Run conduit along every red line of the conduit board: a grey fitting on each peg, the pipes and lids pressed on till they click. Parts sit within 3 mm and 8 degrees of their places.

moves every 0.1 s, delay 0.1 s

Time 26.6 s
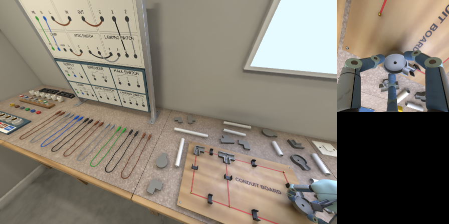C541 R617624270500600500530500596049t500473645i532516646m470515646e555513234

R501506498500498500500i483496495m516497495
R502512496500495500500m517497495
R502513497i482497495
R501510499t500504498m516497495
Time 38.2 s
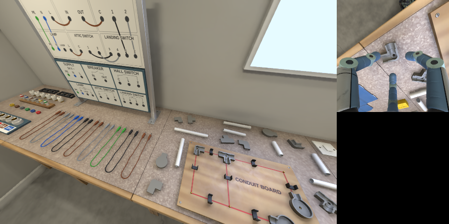C541 R651625239500600500481500598058t500463646i532519646m468518646e577517236

R500520500t500501500i498499500m502499500
R500513500t500506499i493496499m507496499
R499506500t500501500i499499500m502499500
Rt500499501i502501501m498501501
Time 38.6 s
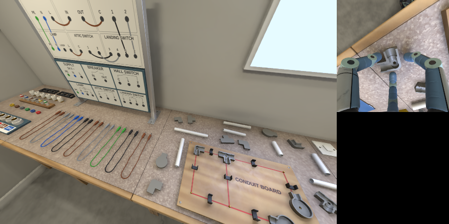C541 R651633238500600500480500598049t500467646i528516646m473516646e580519237

R500500500
hold
Rt500506500i495497500m504497500
Rt500512500i490494500m510494500
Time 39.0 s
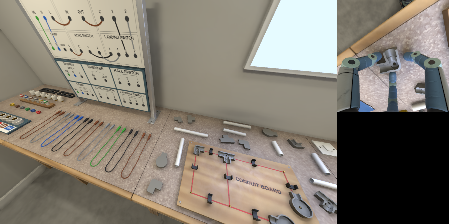C541 R651633239500600500480500598052t500466647i529517646m471517646e580518237

Rt500512500i490494500
Rt500508500i493496500
Rt500504498i496497498m504498498
Rt500507497i491495496m509495496
Rt500511495i486492493m514492493
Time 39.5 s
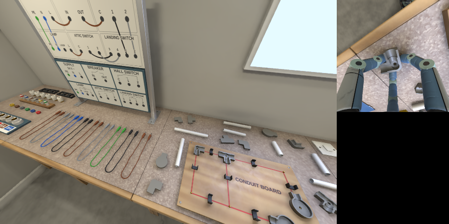C541 R651633238500600500480500598034t500476647i522512647m479512646e580519237

Rt500510496i487493494m513492494
R500498501
R499488503500502500500
R497479509500506500500
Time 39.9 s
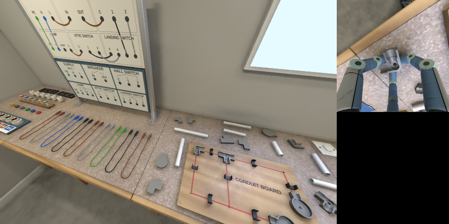C541 R650632239500600500481500598032t500476646i520512646m480512646e579518236

R491476524500514500500
R486479539500523500500
R483487548500528500500
R482494550500530500500
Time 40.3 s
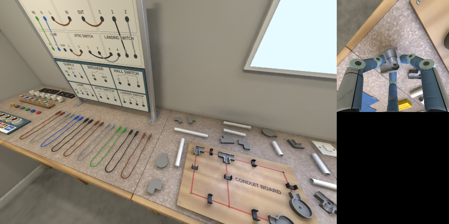C541 R646623251500600499507500600032t500476646i520512646m479512646e571516238

R481498551501531500500
R481499552501531500500
R481499552501531500500
R482499552501531500500
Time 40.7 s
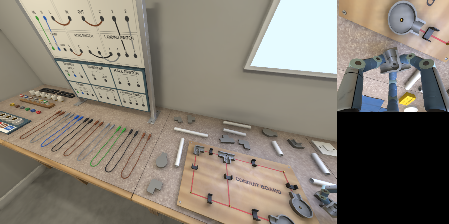C541 R637622274500600499551500586032t500476646i520512646m479512646e568517242

R482500552501530500500
R482502550501529500500
R485506540501523500500
R490509527501516500500
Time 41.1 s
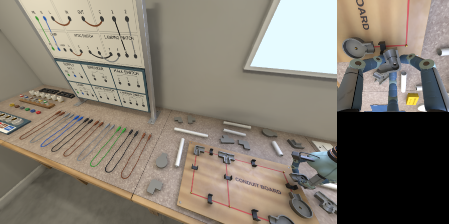C541 R629622296501600499583500556032t500476646i520512646m479512646e570519247

R496507514501509501500i489492495
hold
R500500500
hold
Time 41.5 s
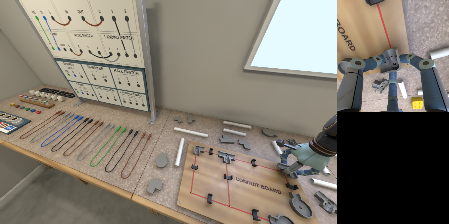C541 R627624301500600500589501546031t500476646i521512646m480512646e571520249

R500501500
R499507499
R498512499501500499500
R498512499
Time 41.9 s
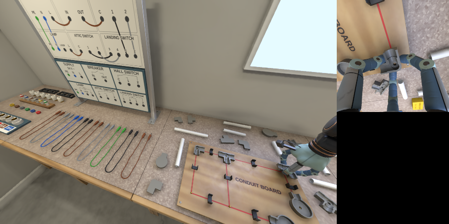C541 R627625301500600500589500546031t500476646i521512646m480512646e571520250

R499509500500500500500
R500508500
R500506500i488493495m511492495
R500503500
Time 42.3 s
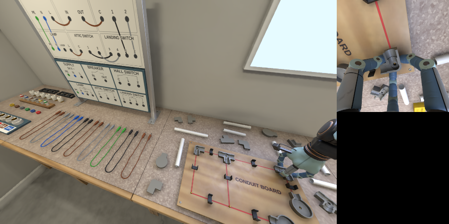C541 R627630301500600500589500546031t500476646i521512646m480512646e572521251

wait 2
R500501500t500505498i494496497m506496497
R500499500t500501500i500500501m501500500
R500498500t500498500i502501500m498501500
R500495500t500496500i504502500m497502500
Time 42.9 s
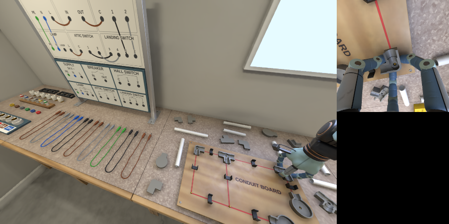C541 R627630301500600500589500546034t500476646i522512646m479512646e572521251

R500488500t500490500i508505500m492505500
R501482501t500489500i508505500m492505500
R507483506500495500500t500493500i506503500m494503500
R516486513500487500500t500498500
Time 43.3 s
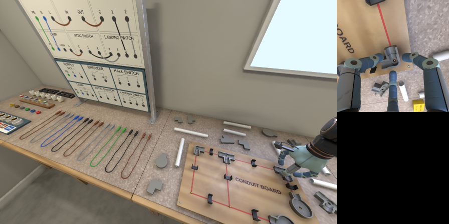C541 R627626301500600500589500546049t500467646i528516646m473516646e571520249

R528492522499478500500
R536495529499472500500
R540498533500468500500
R542499534501467500500
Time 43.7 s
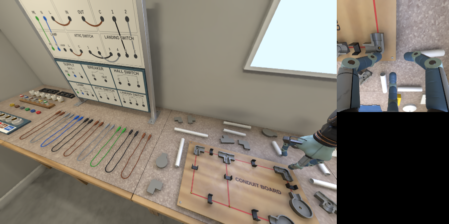C541 R640621311500600500566500575054t500465646i530517646m470517646e582528258

R542499534501467500500
R542499534500467500500
R542499534500467499500
R540499533501468499500
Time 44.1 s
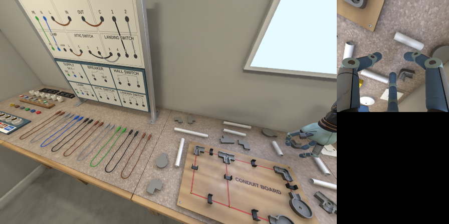C541 R658620326499600499521501598054t500465646i530517646m470517646e598546270

R533500527501474500500
R524500520501481500500
R513500511501490499500
hold
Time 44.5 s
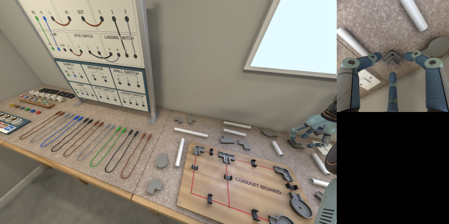C541 R671620336499600500486500599054t500465646i530517646m470517646e609565276

hold
hold
hold
R501509500
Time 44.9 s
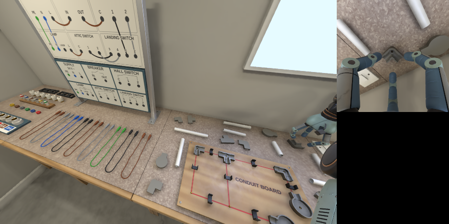C541 R671620337500600500485500599054t500465646i530517646m470517646e609565276

R501518499
R501525499
R501526500
R500521500499499500500
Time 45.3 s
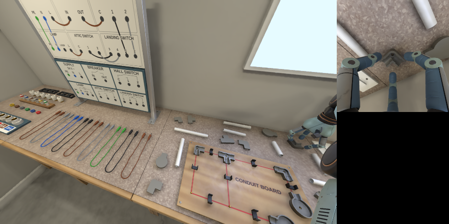C541 R672629337500600500485500599054t500465646i530517646m470517646e609565277

R500514500
R500506500500500500500
hold
Rm500501501
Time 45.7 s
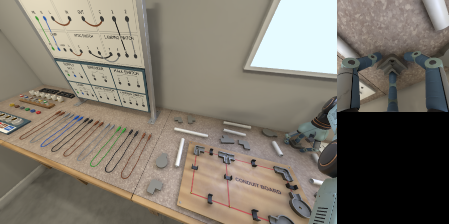C541 R672633337500600500485500599054t500465646i530517646m470517646e609566277

Ri500500501
Rt500506500i496498501m504498501
Rt500512500i490495500m510494500
Rt500512500i489494500m511494500
Rt500511500i489494500m511494500
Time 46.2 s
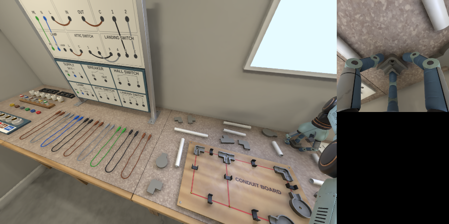C541 R672633337500600500485500599037t500475647i524514647m477514647e609566277

Rt500503499i496498499m504497499
Rt500505497i493496496m508495496
Rt500509495i488493493m514492492
Rt500510496m514492493
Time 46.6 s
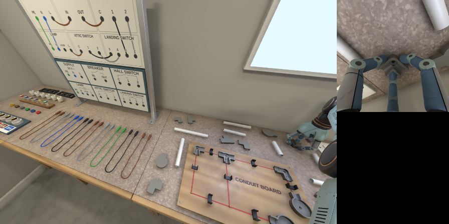C541 R672633337500600500485500599032t500477646i521512646m479512646e609566277

R499499499m513492494
R496488499t500506498i493497497m508495497
R490477497
R475476491500501500500
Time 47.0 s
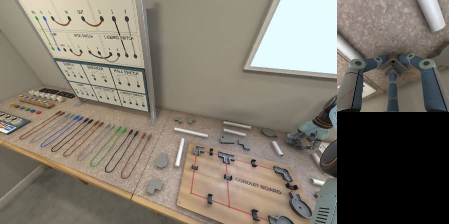C541 R669629336500600500485500599032t500477646i521512646m479512646e606562276

R459480485500502500500
R448487481500502500500t500507497i492496497m509494496
R445494480500502500500t500508497i491495496m510493495
R446499480t500509496i489494495m512492494
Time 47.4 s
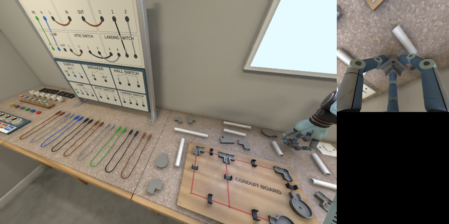C541 R649623329501600501488500599032t500477646i521512646m479512646e590539268

R445500480499502501500
R445500480499502501500
R446499480499502501500
R446499480500502501500
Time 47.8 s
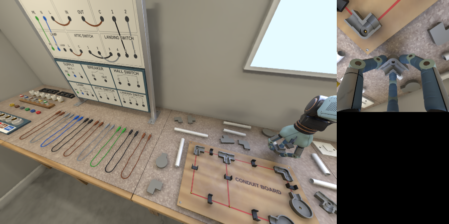C541 R625623320501600500491500600031t500477646i521512645m479512646e574525258

R446500480500502501500
R447500480499502501500
R446499481499502501500
R447499481500502501500
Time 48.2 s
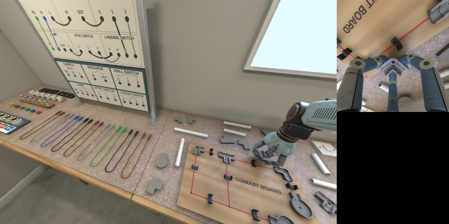C541 R604622312501600500493500600031t500477646i521512645m479512646e564519249

R447500481500502501500
R446500480499502501500
R446499481499502501500
R446499481500502501500
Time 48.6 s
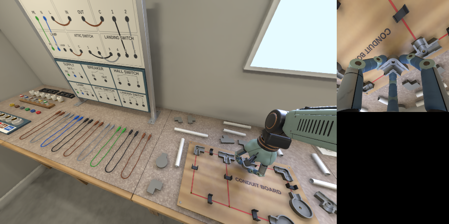C541 R578622303501600500497500600031t500477646i521512645m479512646e554513233

R447499481500502501500
R447499481500502501500
R446499482499502501500
R446499482499502501500
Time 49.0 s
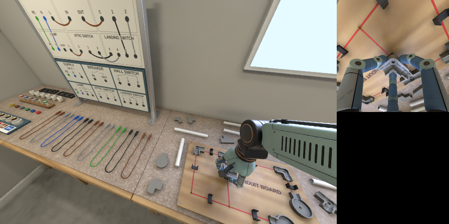C541 R554622294501600500500500600031t500477646i521512645m479512646e553511221

R447499482500502501500
R447500481500502501500
R449502482500502501500m512491494
R458506487
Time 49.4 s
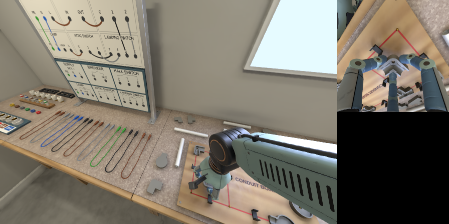C541 R531622285502600501503499600031t500477646i521512645m479512646e559511218

R471509491499501502500
R485506496
Rt500508497i492496497m510492495
R499500500t500507498i493497498m508493496
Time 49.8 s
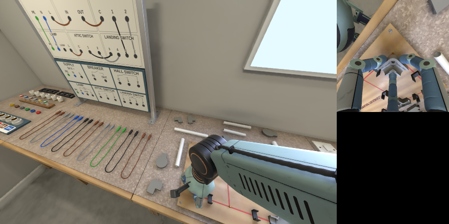C541 R523625283500600500504500600031t500477646i520512645m479512646e559511221

Rt500506498i494497498
R499501500
R498505499500499500500m508494496
R496510498
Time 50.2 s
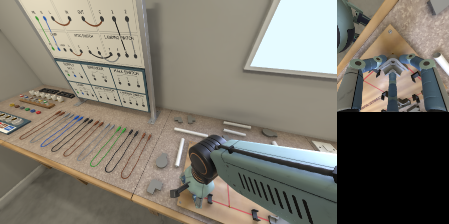C541 R523626282500600500504500600032t500477646i521512646m479512646e559511222

R497511499500499500500
R499510500
R500508500
R500506500
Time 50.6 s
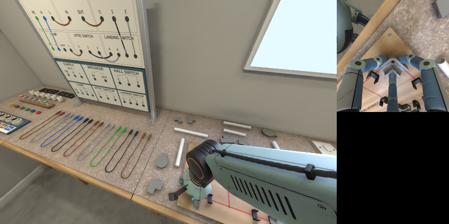C541 R522630282500600500503500600032t500477646i520512646m478512646e558512225

R500504500
hold
Rt500508497i492495497m511493496
Rt500509496i491494496m512492495
R500502500t500507497i492495497m510494496
R500501500t500502499i497499499m503498499
R500499500t500499500i501501500m499501500
R500498500t500497500i503502500m497502500
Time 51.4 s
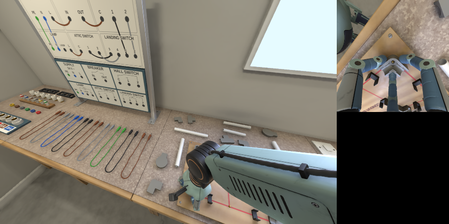C541 R522630282500600500503500600033t500476646i521512646m478512646e558512225

R500495500t500495500i505503500m496502500
R500488500t500486500i511506500m489507500
R502483500t500488501i510505501
R513487499i507504501m493504501
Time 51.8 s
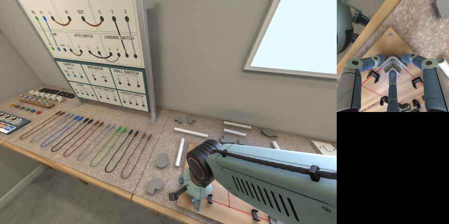C541 R522627282500600500503500600050t500467646i528516646m471516646e559511222

R526493498
R541494496
R551493495
R555492495
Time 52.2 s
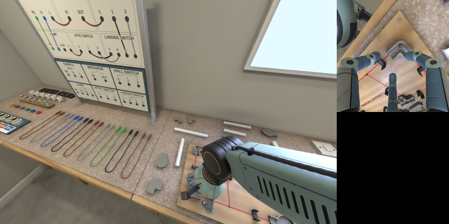C541 R533623281499600500502500600060t500462647i532519647m467519647e560511214

R556492496
R557491496
R557491496499501498500
R557492495
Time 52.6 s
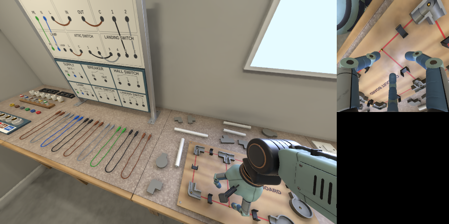C541 R561619279499600501503499600060t500462647i532519647m467519647e548511206

R557492495
R557492495
R558492496
R558492496
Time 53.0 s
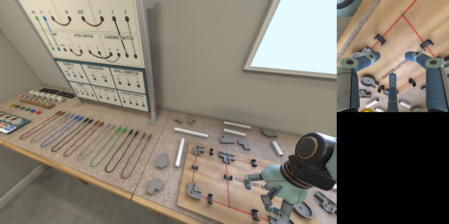C541 R586615277499600500503500600060t500462647i532519647m467519647e542511216

R558492496
R558492496
R558492495
R557492496500501499500
